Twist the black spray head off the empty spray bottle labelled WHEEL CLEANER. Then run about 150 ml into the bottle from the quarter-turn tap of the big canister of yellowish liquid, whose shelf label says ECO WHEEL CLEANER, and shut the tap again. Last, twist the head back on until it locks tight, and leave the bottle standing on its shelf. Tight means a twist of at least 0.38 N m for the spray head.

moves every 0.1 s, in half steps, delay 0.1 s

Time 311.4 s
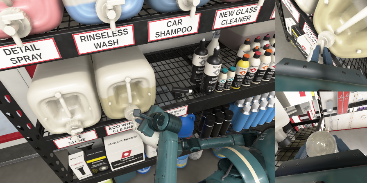C541 R509699374404474493507500400077e637705380 L491642370452561563556466576014e509636265

hold
hold
hold
hold
hold
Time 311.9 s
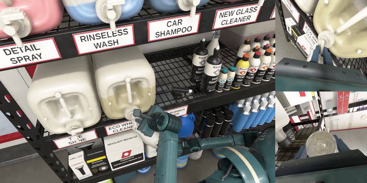C541 R509699374404474493507500400077e637705380 L491642370452561563556466576014e509636265

hold
hold
hold
hold
hold
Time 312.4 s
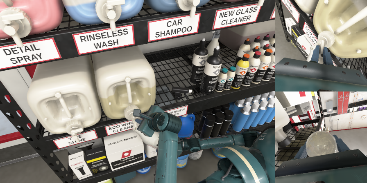C541 R509699374404474493507500400077e637705380 L491642370452561563556466576014e509636265

hold
hold
hold
hold
hold
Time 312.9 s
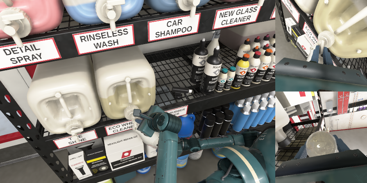C541 R509699374404474493507500400077e637705380 L491642370452561563556466576014e509636265

hold
hold
hold
hold
hold
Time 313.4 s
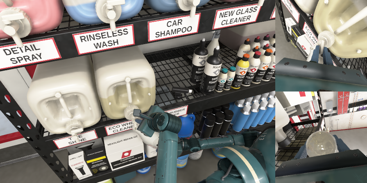C541 R509699374404474493507500400077e637705380 L491642370452561563556466576014e509636265

hold
hold
hold
hold
hold
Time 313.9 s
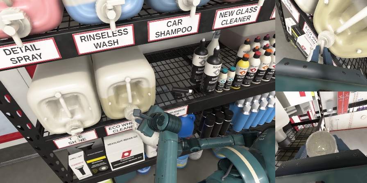C541 R509699374404474493507500400077e637705380 L491642370452561563556466576014e509636265

hold
hold
hold
hold
hold
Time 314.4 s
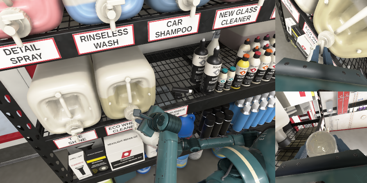C541 R509699374404474493507500400077e637705380 L491642370452561563556466576014e509636265

hold
hold
hold
hold
hold
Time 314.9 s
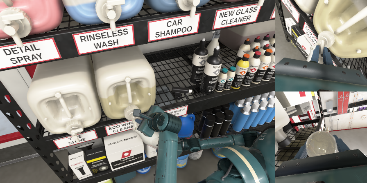C541 R509699374404474493507500400077e637705380 L491642370452561563556466576014e509636265

hold
hold
hold
hold
hold
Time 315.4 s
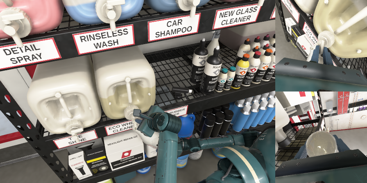C541 R509699374404474493507500400077e637705380 L491642370452561563556466576014e509636265

hold
hold
hold
hold
hold
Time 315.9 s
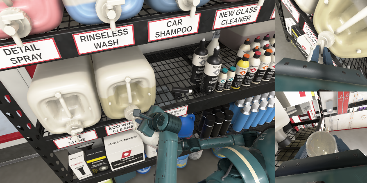C541 R509699374404474493507500400077e637705380 L491642370452561563556466576014e509636265

hold
hold
hold
hold
hold
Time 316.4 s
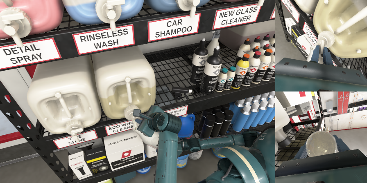C541 R509699374404474493507500400077e637705380 L491642370452561563556466576014e509636265

hold
hold
hold
hold
hold
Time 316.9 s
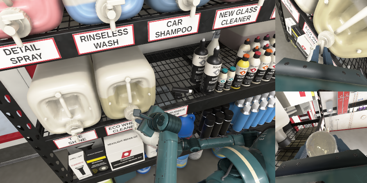C541 R509699374404474493507500400077e637705380 L491642370452561563556466576014e509636265

hold
hold
L495502497500496500500
L496502499500484500500
L498502502500470500500
